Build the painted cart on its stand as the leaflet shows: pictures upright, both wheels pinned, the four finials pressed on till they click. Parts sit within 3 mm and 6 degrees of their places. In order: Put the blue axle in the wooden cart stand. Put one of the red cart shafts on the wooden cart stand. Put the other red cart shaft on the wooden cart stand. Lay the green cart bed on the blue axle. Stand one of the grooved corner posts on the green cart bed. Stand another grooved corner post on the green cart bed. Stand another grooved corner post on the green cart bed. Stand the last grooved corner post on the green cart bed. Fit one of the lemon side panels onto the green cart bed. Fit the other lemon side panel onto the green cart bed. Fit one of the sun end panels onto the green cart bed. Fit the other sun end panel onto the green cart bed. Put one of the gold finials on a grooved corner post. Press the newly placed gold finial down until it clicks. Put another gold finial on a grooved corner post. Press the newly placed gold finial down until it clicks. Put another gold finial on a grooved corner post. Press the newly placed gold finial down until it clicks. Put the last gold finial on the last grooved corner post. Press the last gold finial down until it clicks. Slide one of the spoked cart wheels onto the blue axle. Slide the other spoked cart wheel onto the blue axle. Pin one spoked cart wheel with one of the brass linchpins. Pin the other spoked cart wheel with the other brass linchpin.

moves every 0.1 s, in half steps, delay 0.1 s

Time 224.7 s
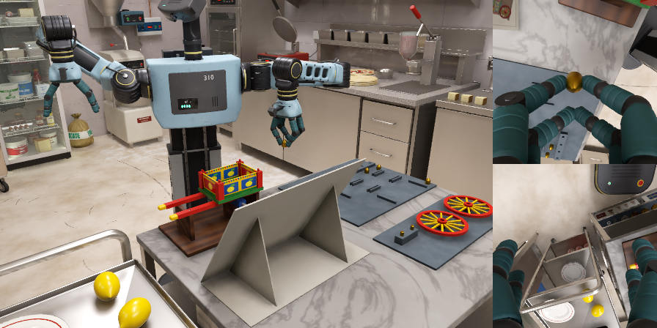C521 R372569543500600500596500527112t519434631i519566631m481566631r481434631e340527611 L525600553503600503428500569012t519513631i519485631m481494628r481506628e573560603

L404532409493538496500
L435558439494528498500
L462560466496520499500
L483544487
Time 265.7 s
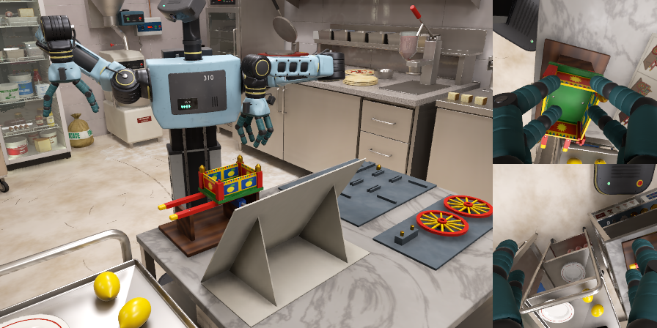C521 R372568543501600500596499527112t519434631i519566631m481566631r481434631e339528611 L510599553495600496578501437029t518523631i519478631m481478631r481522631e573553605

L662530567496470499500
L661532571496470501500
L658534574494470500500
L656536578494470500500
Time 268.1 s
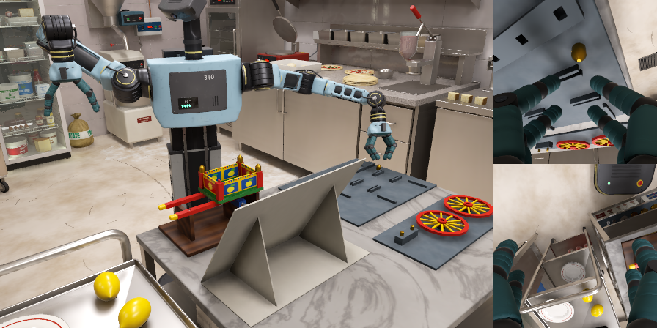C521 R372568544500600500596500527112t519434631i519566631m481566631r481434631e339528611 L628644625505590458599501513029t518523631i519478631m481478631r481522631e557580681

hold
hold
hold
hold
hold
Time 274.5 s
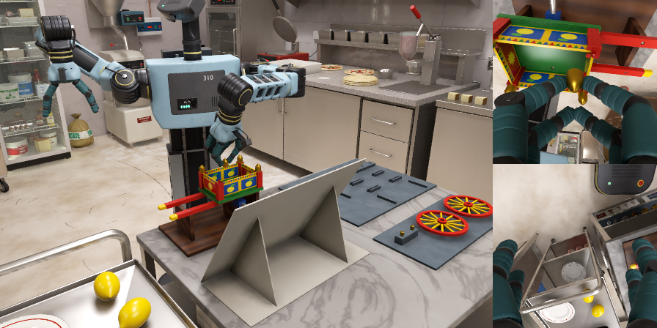C521 R371569543500600500596500527112t519434631i519566631m481566631r481434631e340528611 L477603520478591536420504440012t518514630i519486631m481494628r481505628e529559566

L487536494
hold
hold
hold
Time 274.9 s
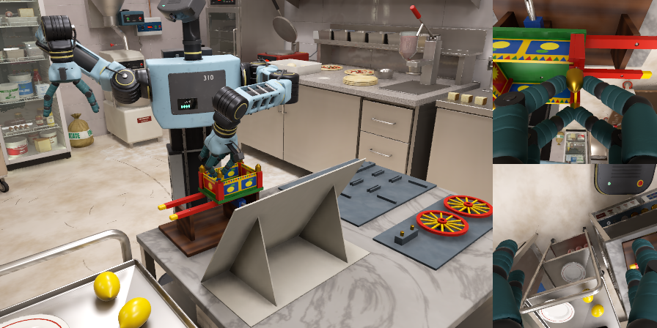C521 R372568543500600500596500527112t519434631i519566631m481566631r481434631e340528611 L475607519477590536418502443012t518514630i519486631m481494628r481505628e527561566

L499498502498500499500
L501500502
L501502502498502499500
L501508502498506499500
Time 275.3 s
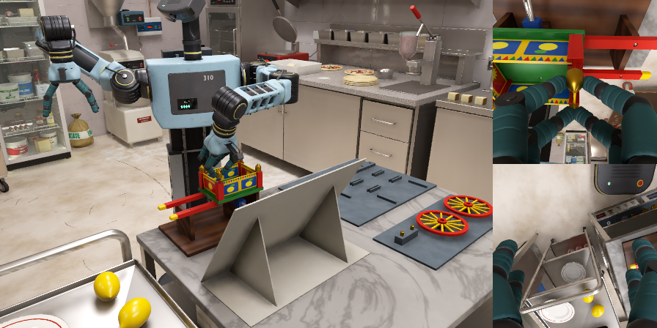C521 R372569543500600500596500527112t519434631i519566631m481566631r481434631e340528611 L475608519477591535418502443012t518514630i519486631m481494628r481505628e527561566

hold
hold
hold
hold
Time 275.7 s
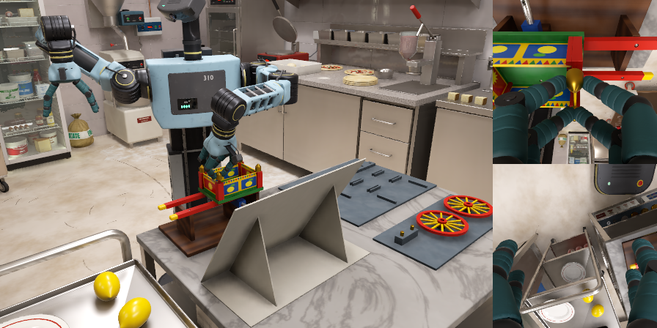C521 R372569543500600500596500527112t519434631i519566631m481566631r481434631e340528611 L475609519478591536417502445012t518514630i519486631m481494628r481505628e526561565

hold
hold
L503498505
L505498506
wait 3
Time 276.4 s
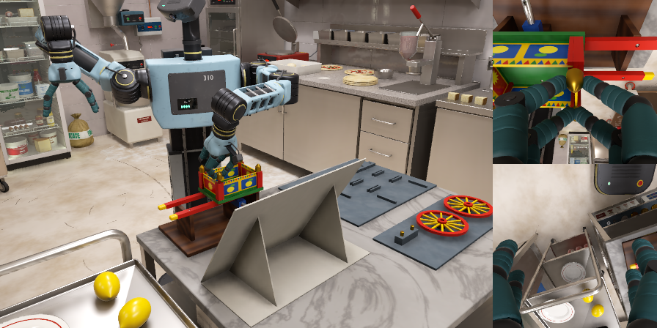C521 R372569543500600500596500527112t519434631i519566631m481566631r481434631e340528611 L476608519478591535417502445012t518514630i519486631m481494628r481505628e527561566

L501500504
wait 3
L499500502501500502500
L499502502
hold
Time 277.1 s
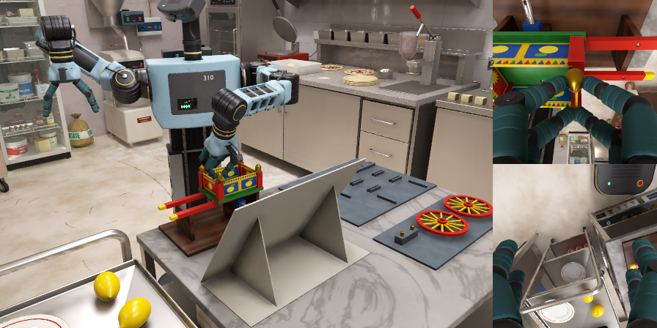C521 R372569543500600500596500527112t519434631i519566631m481566631r481434631e340528611 L475609519478591536417502445012t518514630i519486631m481494628r481505628e527562566

L501504502
L501508502
L501512504
L501512504
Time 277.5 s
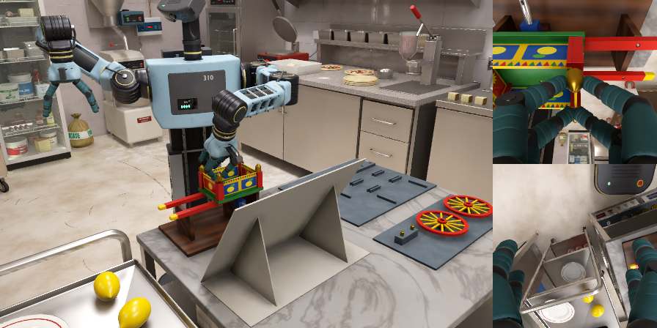C521 R372569543500600500596500527112t519434631i519566631m481566631r481434631e340528611 L475610519477590536417501445012t518514630i519486631m481494628r481505628e526562566

hold
hold
hold
L501500502
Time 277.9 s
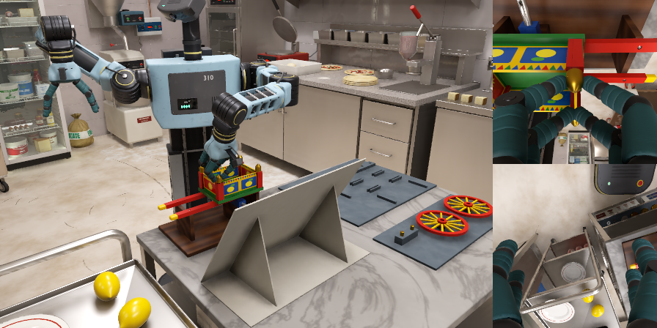C521 R372569543500600500596500527112t519434631i519566631m481566631r481434631e340528611 L475611519478591536417501445012t518514630i519486631m481494628r481505628e527563566

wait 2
Lt500494498i500511496m500505498r500495498
Lt500499500i500501500m500501500r500499500
Lt500502500i500498500m500498500r500502500
Lt500504500i500496500m500496500r500504500
Lt500508500i500493500m500490501r500511501
Lt500508500i500492500m500488502r500512502
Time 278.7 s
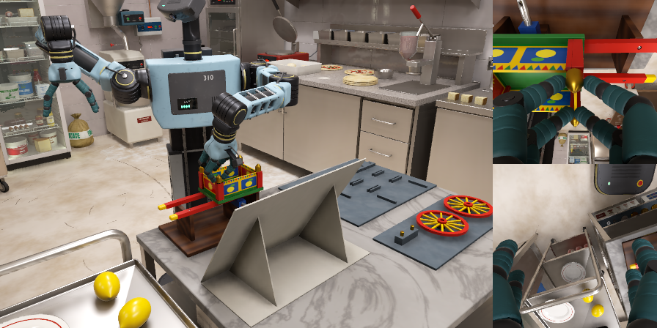C521 R372569543500600500596500527112t519434631i519566631m481566631r481434631e340528611 L475611519478591536417501445018t518517631i519483631m481491628r481508628e526563566

Lt500504500i500496500m500489502r500511502
Lt500501500r500508501
L503486505491500495500m500496501r500505501
L504458507470498487500m500497501
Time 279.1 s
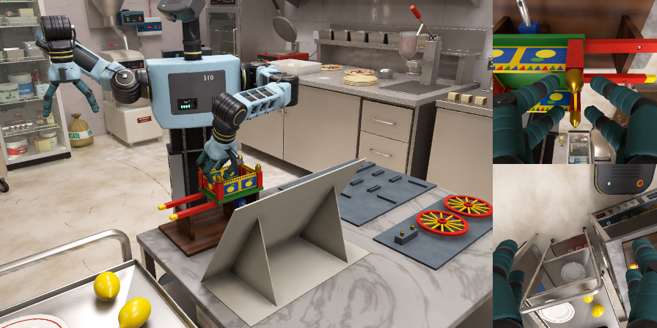C521 R372569543500600500596500527112t519434631i519566631m481566631r481434631e340528611 L475611519478591536417501445029t518523631i519477631m481480630r481520630e527563566

L510448515450498477500e565438526
L524466530438500463500
L531492536442500462500
L524504530462502472500
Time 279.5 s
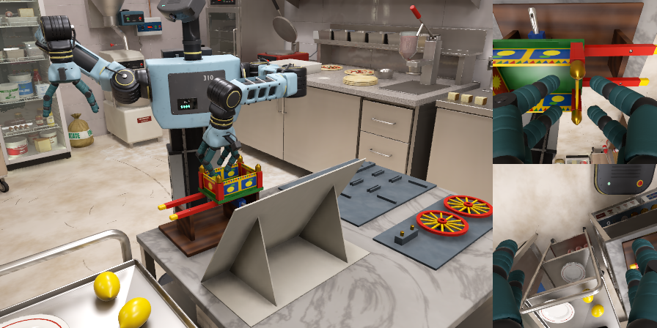C521 R372569543500600500596500527112t519434631i519566631m481566631r481434631e340528611 L477606521491599512417499444029t518522631i519477631m481478631r481522631e537554570

hold
hold
hold
hold
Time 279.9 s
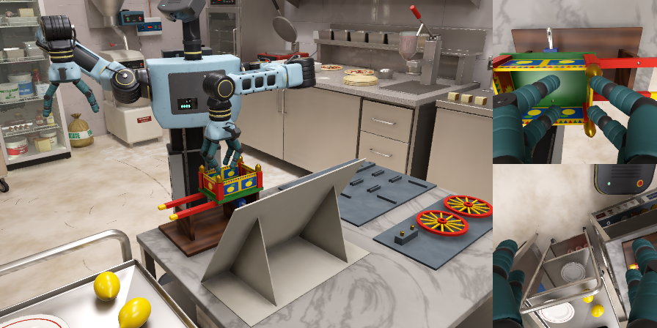C521 R372569543500600500596500527112t519434631i519566631m481566631r481434631e339528611 L480606523500600500417500445029t518522631i519477631m481478631r481522631e539552571

hold
L503504503
L504510501
L502518499
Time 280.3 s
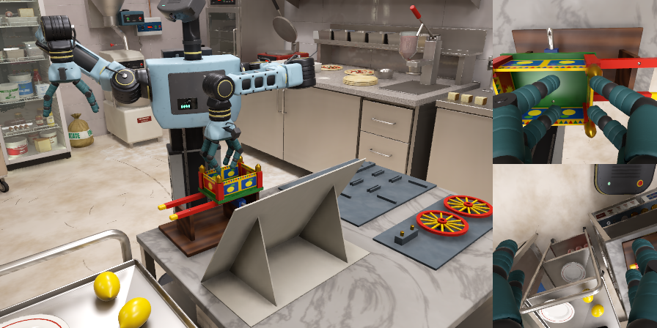C521 R372569543500600500596500527112t519434631i519566631m481566631r481434631e340528611 L480607523500600500417500445029t518522631i519477631m481478631r481522631e540552571

L502522501
L502526501
L503530503
Lt500503502
